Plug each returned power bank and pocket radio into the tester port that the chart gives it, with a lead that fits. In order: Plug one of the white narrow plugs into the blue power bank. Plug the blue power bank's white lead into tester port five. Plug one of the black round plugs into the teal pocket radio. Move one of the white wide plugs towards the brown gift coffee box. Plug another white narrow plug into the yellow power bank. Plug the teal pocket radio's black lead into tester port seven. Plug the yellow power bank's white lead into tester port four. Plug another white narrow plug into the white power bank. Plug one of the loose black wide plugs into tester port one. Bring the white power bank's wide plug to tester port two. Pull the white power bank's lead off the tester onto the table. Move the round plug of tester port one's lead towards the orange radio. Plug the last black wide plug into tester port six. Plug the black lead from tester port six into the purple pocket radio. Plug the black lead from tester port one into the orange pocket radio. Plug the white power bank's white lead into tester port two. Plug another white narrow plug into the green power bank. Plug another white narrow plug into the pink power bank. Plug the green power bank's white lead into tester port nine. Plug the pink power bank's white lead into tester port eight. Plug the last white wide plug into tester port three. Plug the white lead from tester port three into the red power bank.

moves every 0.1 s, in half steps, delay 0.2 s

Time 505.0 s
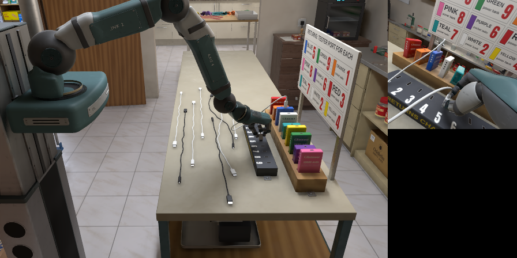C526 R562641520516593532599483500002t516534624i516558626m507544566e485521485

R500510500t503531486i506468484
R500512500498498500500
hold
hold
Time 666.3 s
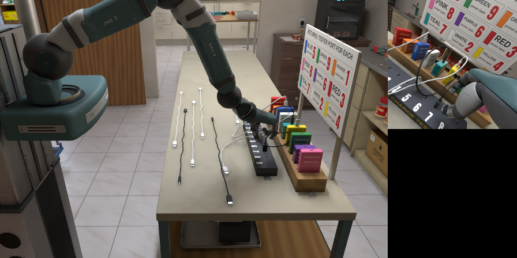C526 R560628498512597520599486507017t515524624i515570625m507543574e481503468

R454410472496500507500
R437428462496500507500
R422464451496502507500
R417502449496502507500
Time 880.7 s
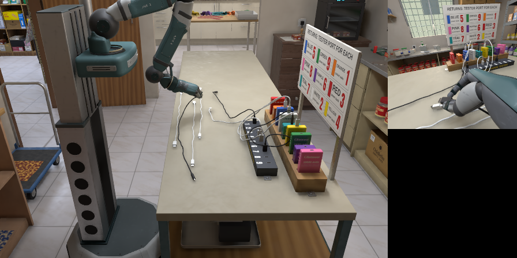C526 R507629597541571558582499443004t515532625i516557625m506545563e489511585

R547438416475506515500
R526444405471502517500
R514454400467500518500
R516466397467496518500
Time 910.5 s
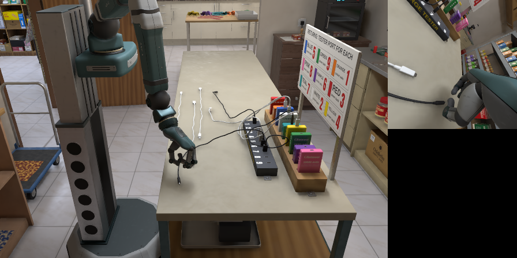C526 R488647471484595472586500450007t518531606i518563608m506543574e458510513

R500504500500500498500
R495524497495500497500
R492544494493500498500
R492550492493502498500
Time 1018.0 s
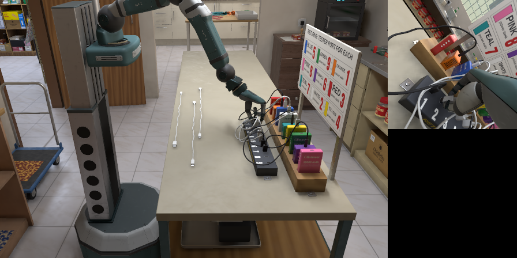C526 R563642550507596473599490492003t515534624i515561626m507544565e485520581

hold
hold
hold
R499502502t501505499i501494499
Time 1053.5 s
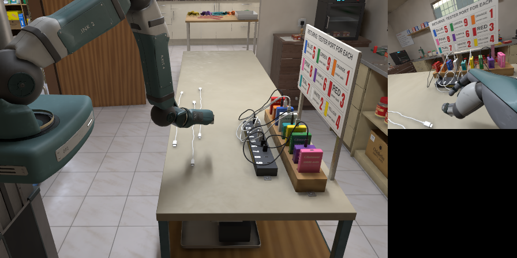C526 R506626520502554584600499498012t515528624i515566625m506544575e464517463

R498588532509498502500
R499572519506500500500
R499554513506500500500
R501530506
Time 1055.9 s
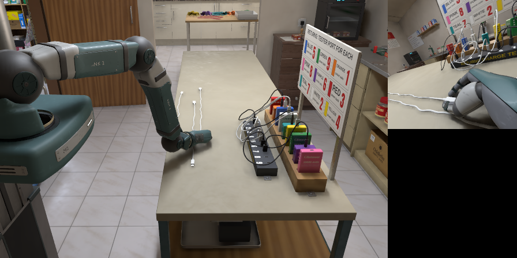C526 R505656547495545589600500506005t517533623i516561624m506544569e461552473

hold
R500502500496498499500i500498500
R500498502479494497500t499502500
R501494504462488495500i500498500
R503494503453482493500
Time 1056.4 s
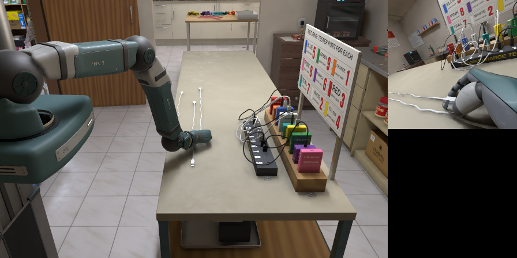C526 R505656547494550586600499508003t517534624i516560624m506544567e461550473

R503494505451480494500t498501500
R503494505454476491500m500500501
R503496505458472488500
R505498505461470485500t497502500
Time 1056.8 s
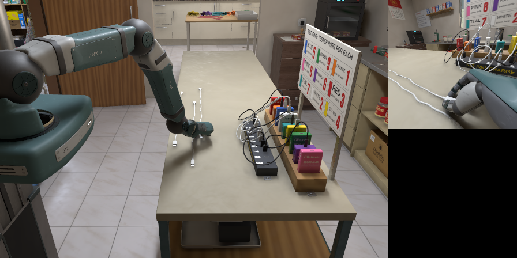C526 R506655547486577562597499523002t518534624i516559625m506544567e461539472

R506498507463468484500
R506498507464466486500t496502499i500498500m500500501
R504500507466464486500i500497499
R504500507470462481500t496502499i500495499
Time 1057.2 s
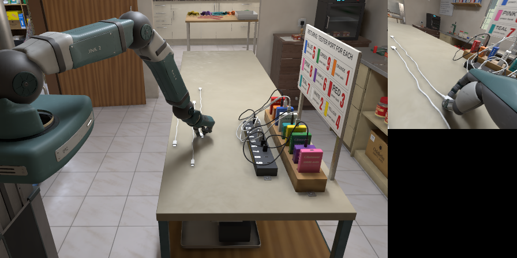C526 R506655548484592534589498546002t519535624i516560625m506544567e461536472

R503502505476460477500t497503499m500500499
R503502503478460477500
R503502503480460476500
R501502506480460476500
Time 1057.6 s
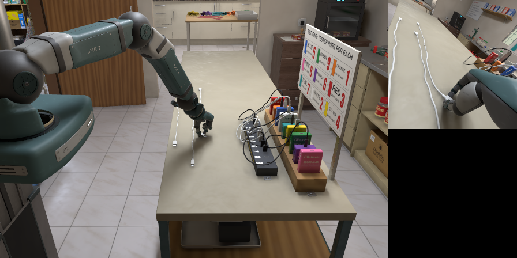C526 R507655548492599511571498570001t517535624i516559625m506544567e460537473

R501504504480460476500
R501504504484460475500
R500504502487460472500
R502506501490460469500
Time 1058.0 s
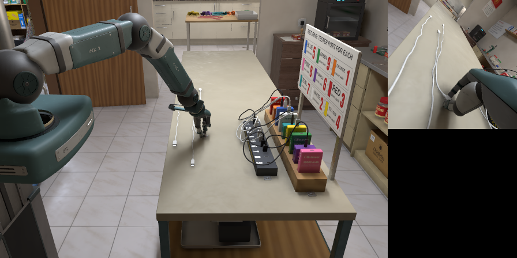C526 R508654548509600497547499588001t517535624i516559625m506544567e459537474

R502506501492460467500
R502508500492462467500
R502508500493464465500
R503508497495464464500
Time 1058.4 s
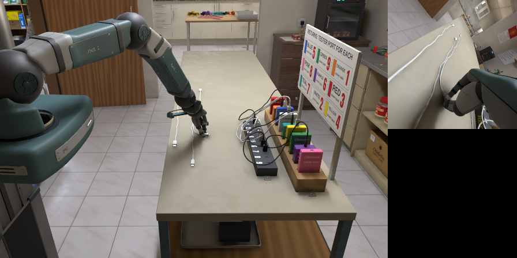C526 R509654549533594495518498598001t516535623i516559625m506544567e458537474

R503510497499466461500
R505510497502470458500
R507512496504472458500
R509514496505476455500t502503500m500500499
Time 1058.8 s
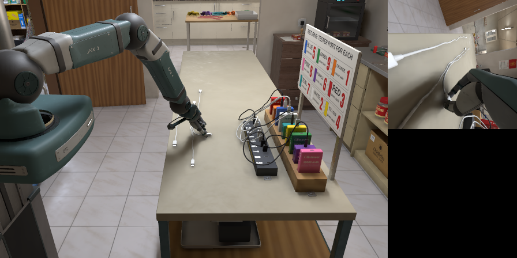C526 R511655548559581505493499600001t515535624i516559625m506544567e457538475

R509514494506478457500
R505510497501488473500
hold
R504506499t502505499
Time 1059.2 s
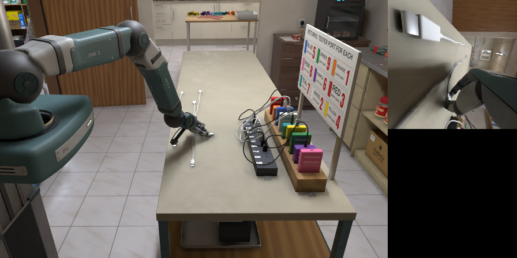C526 R512655548577561518477500597001t515535624i516559625m506544566e457543475

hold
Rt502506498i501494498
R502506500t503511497i502489497
Rt503514495i502485495m500501499
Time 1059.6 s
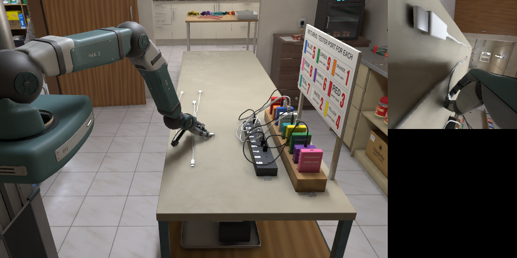C526 R513655548578560518477500597001t515535624i516559625m506544566e457543475

Rt503514495m500501498
R501500498500502502500t503515495m500501498
R506474490499508513500m500500498
R510444483498516525500
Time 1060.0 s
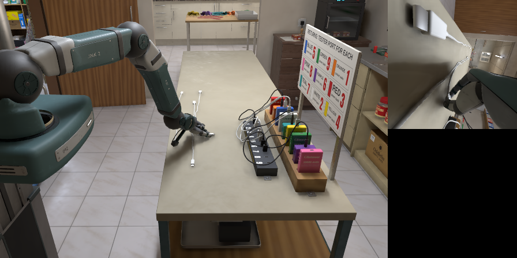C526 R513655548577561518477500597000t516536624i516558625m506545564e457543475

R513436462500524535500t502513496i502487495m500500499
R514448441501532539500t502514495i502485494
R517462430503536538500
R518472425505538536500
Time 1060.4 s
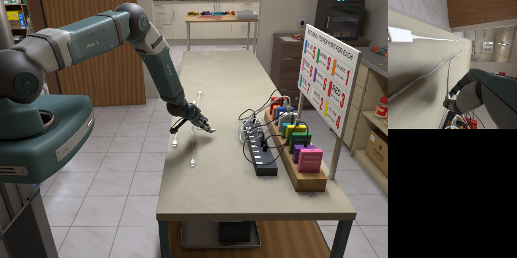C526 R514645540563577506494498600001t516536624i516558625m506545563e459527471

R518476423506540533500
R519476421506540533500
R521476419506542532500
R520476417507542529500
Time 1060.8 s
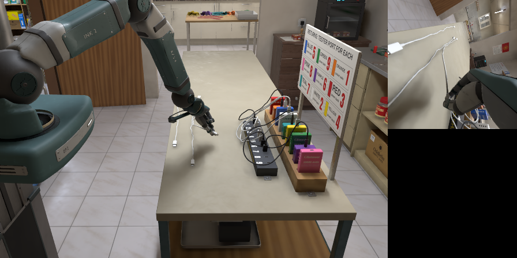C526 R517640523541591494524495597001t516536624i516558625m506545563e462516464

R521476412509544527500
R522474408510544524500
R525474403512546522500
R526472399511546520500
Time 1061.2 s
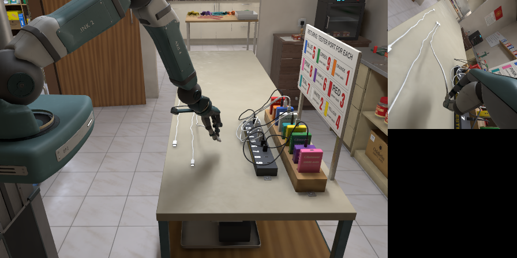C526 R520635505519598491554497584001t516536624i516558625m506545563e466506454

R527470392512546516500
R528470390514546513500
R528470390515546511500
R530470389515546509500
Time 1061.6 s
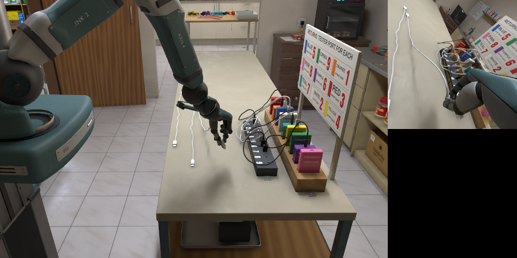C526 R524629483505600497580498560001t516536624i516558625m506545563e468498442

R534468395515546509500
R542464405516546508500
R558456428519544503500
R575448454521540501500
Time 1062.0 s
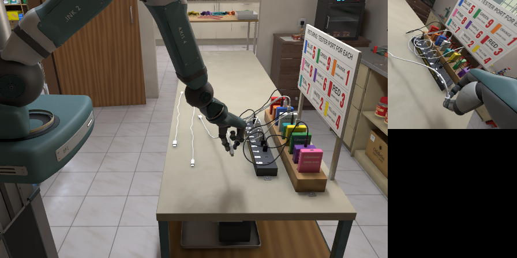C526 R531622462499600509596498529001t516536624i516558625m506545563e469491430

R585448493520530499500
R587450526517520496500t502510497i501491497
R585454545515512494500t502506498i501494498
R583454553515510494500
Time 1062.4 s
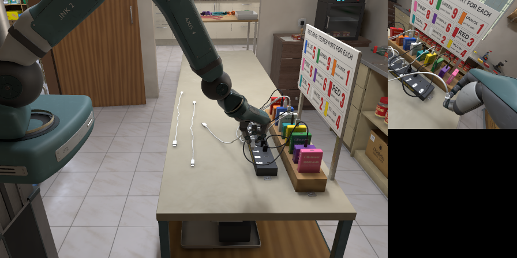C526 R548611461503597524600495505001t516536624i516558625m506545563e470490426

R581458554515508494500t502507498i501493498
R580462556515506492500t501509497i501492497
R576472557513504495500t501511497i501490497
R572480558509502496500t502513496i502489496
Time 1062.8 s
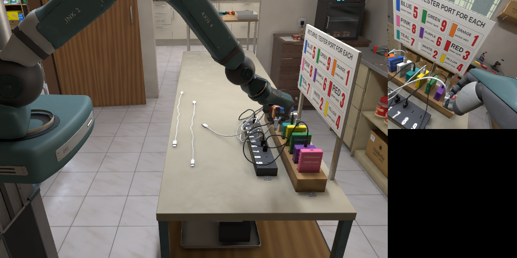C526 R566601473509594534600491498001t517535624i516558625m506545563e473495429

R567492555507500496500t502514496i502487496
R565500554t502515495i503486495
R563508554501498498500
R559514553501496498500
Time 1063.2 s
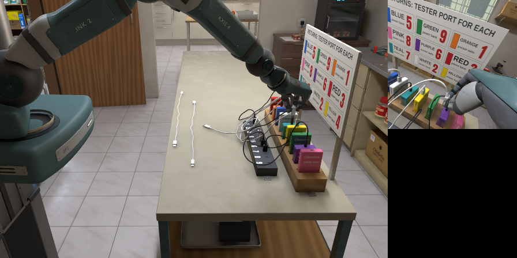C526 R581599485510592538599490497001t517536624i516558625m506545563e479507433

R548524544i501485494
R536534530
R522540515
R509542504
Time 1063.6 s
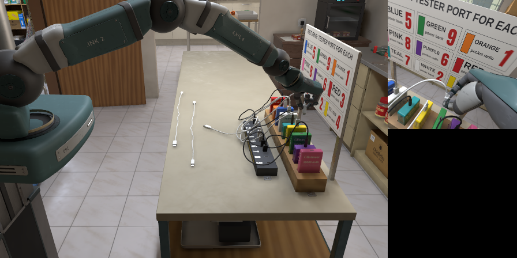C526 R592604494510592539599490499001t517536624i516558625m506545563e485523438

R501540498t502512496i502488496
R500538494t501508498i501493498
R501526496t501506498i501494498
hold
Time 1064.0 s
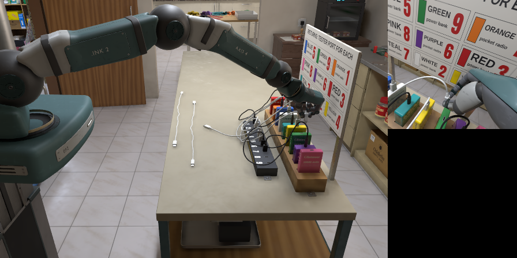C526 R593612495510591539599489499001t517535624i516558625m506545563e487530438

hold
hold
R486516501487488497500
R476530504478478495500
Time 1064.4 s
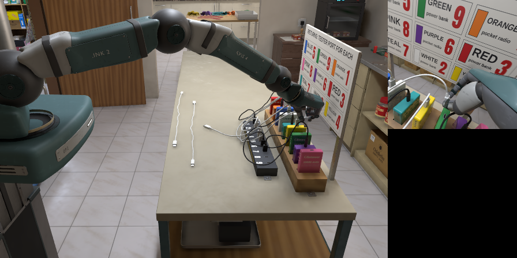C526 R593613494511591539599489499001t517535624i516558625m506545563e487531438

R483526504484482496500
R494516501t498508498
R500508500
R502504500500500500500
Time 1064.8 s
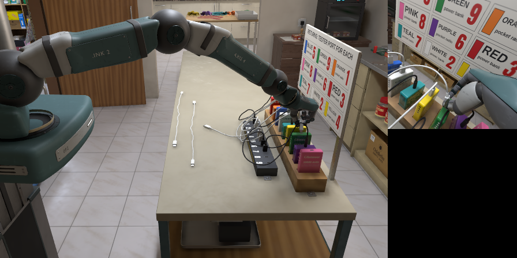C526 R590619495509595530598487511001t517535624i516558625m506545563e487532439

R500504500
R500504500
R500504500t500508497i501492497
Rt500510497i501490497
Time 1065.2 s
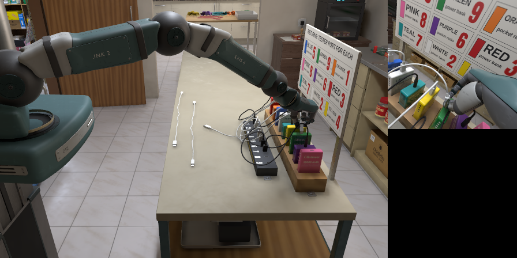C526 R590619495510595530598487511001t516535624i516558625m506545563e487533439

Rt500512496i502489496
Rt500513496i502487496
Rt501516494i503485494
R502498500i503484494
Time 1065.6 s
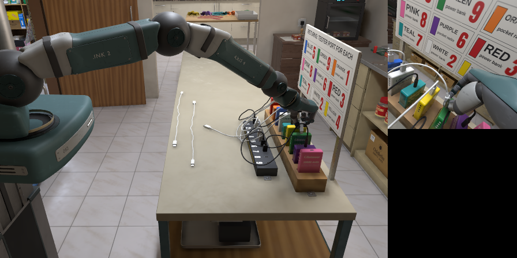C526 R590619495509595530598487511001t516536624i516558625m506545563e487533440

R502496500t501516494
R500496498t501514495i502486495
R498498499t500508497i501491497
R498500500t500507498i501493498
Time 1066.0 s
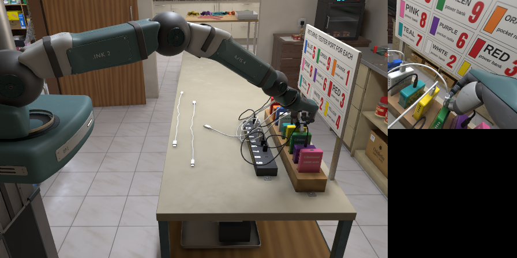C526 R590619495509595530599487511000t516536624i517558625m506545563e487533439

R500502500
R500504500
R500504500i500493498
R500504500
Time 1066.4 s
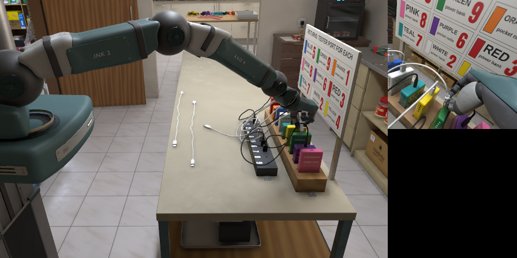C526 R590619495509595530598487511001t516535624i517558625m506545563e487533439

Rt500509498i501491497
Rt501511497i502489496
Rt501512496i502487495
Rt501514495i502486495
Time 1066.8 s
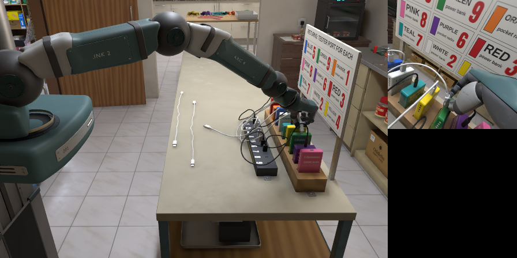C526 R590619495510595530598487511001t516536624i516558625m506545563e487533440

Rt501517494i503483494
R500498500
R500496498
Rt501514495i501486494
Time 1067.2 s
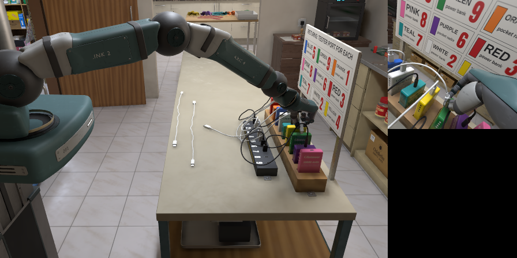C526 R590619495509595530599487511000t516536624i517558626m506545563e487533440

R498498499t500509497i500491497
R498500500t500508498i500492498
R500502500t501508498
R500504500
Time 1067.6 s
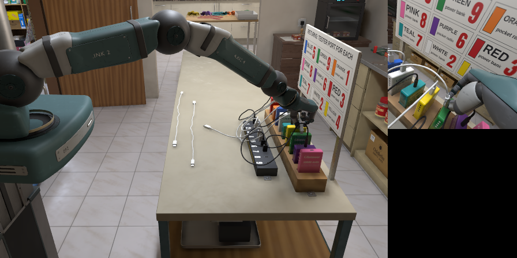C526 R590619495509595530598487511001t515536624i516559626m506545563e486532439

R500506500t501509498
Rt501511497i502489496
Rt501513496i502487495
Rt501514495i502486495
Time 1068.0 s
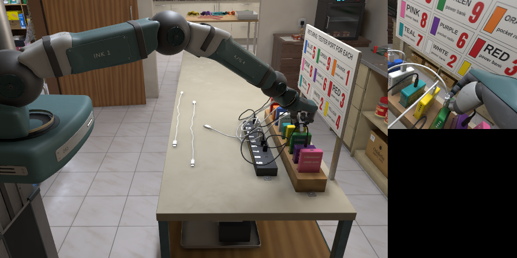C526 R590619495510595530598487511001t515536625i516558626m506545563e487533440

Rt502516494i503484494
Rt502517494
Rt501514495i502486495
Rt501512496i501488496
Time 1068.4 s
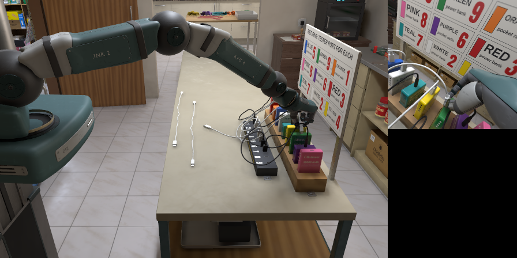C526 R590619495509595530598487511000t515536624i516558626m506545563e487533440

R500500494502502501500t501510497i501490497
R500500490504506501500t501509497i502491497
R499500488506506500500t501508498
R499502488506506500500i501491497
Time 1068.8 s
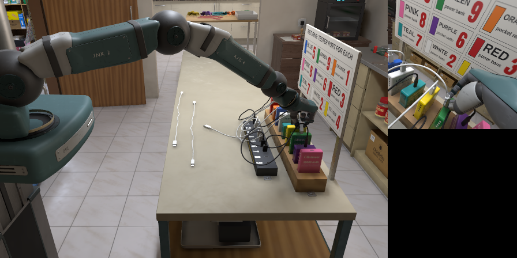C526 R590619494510594532599487509001t515536624i516559626m506545563e487532439

R499502488504506501500t500508498i500492498m500500501
R499502488504506501500t500508498
R500500492i501493498m500500502
hold
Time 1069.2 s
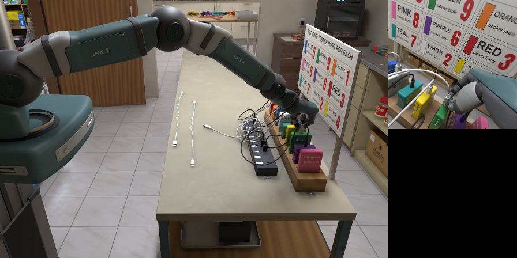C526 R589619492511593535599487504001t515536625i516559626m507545564e486530438

Rt500507498i501493498
Rt500506498i501494498m500499502
R501502498500502502500t500507498i501493498m500499502
R501502498505506505500t501511496i502489496
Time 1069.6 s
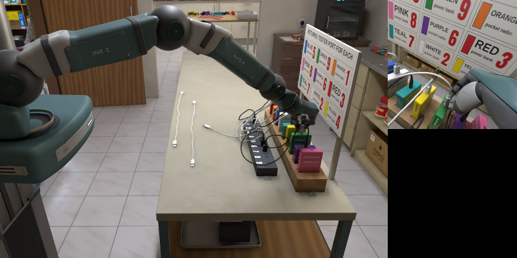C526 R590619492511593535599487503001t515535625i516559626m507544565e487529438

R504502499508510506500t501515495i502485495m500501499
R504502499508510508500t501518494i503482494m500501498
R502504500506508507500t501515495i503485495m500500497
R502506500503504503500t501517494i503483493m500500498
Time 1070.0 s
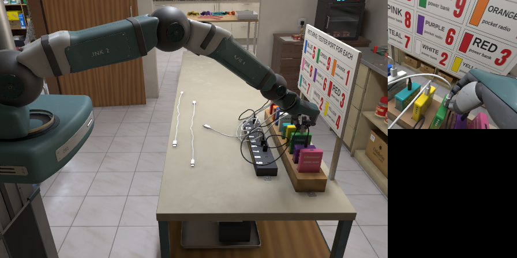C526 R590619492509592539600491497000t515536624i516558626m507545565e487530438

R500508500t502520493i503480492
R500508500498498500500t502522491i503478490
R500510500496498501500t503525490i505476489
Rt503527488i504473487
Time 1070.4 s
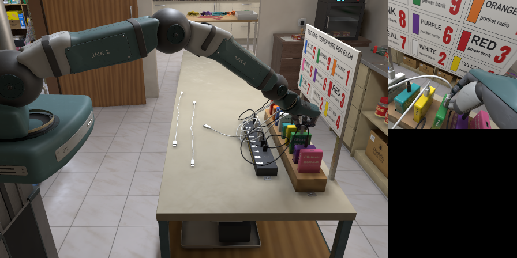C526 R590619492509591540600492496000t515536624i517558626m507545563e487531438

Rt503527489
Rm500500499
Ri505474488
Rt503525490i505476489
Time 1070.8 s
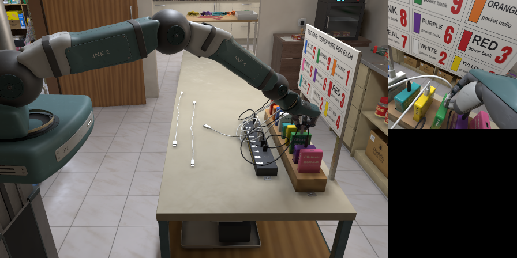C526 R590620492508592539600493496000t515536624i516557626m507545563e487532438

R498506500t503522491i504479491
R498504500t502520492i503481492
R498504500t502519493i503482493
R496504499t502518494i503483494
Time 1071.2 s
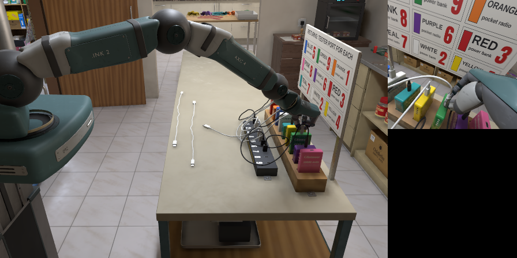C526 R590620492508592539600493496000t515536624i516557626m507545563e487531438

Rt502517494
R496504499t502516495i503484494
hold
R496504501
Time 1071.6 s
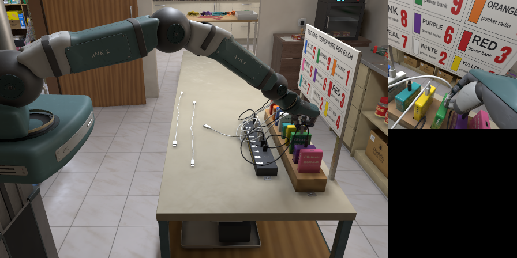C526 R590619492508592539600493496000t515536624i516558626m507545563e487530438

Rt502516495
hold
Rt502518494i502483494
R498500500t502520492i503481492
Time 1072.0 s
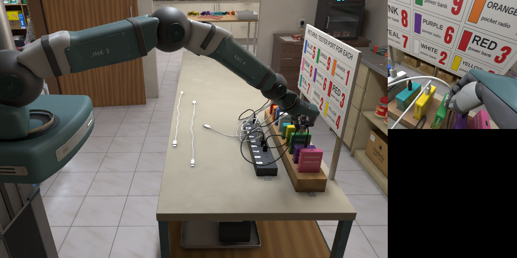C526 R589620492508592539600493496000t515536625i517558626m507545563e487530438

R498498500i503480492
R500496500t502520492
R500496500500500500500
R500496500t502518494i503483494
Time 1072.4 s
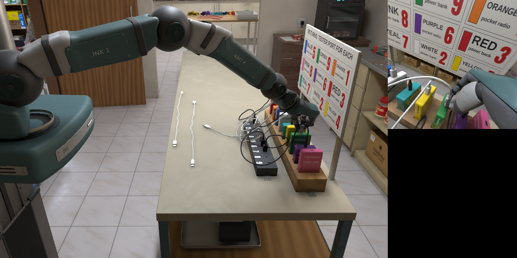C526 R589619492508592539600493496000t514536625i516557626m507545562e487530438

Rt502512496i502488496
Rt502510497i502490497
hold
Rt502511497i502489496
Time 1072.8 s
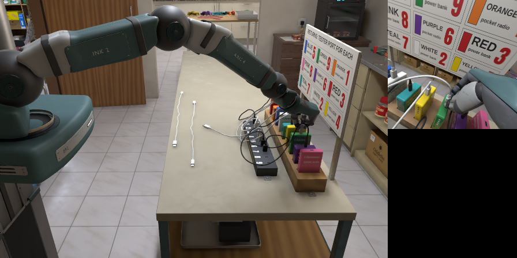C526 R589619492508592539600493496000t514536625i516558626m507545562e487530438

R500500500t501512497
R500502500i501488496
hold
R500504498
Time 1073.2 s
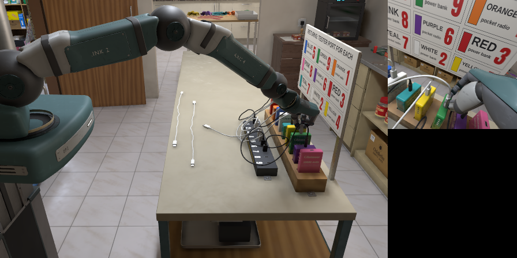C526 R589619492508592539600493496001t514536625i516558626m507545562e487530438

hold
R498504499
Rt502514495i503486495
R498504500t502517494i503484494
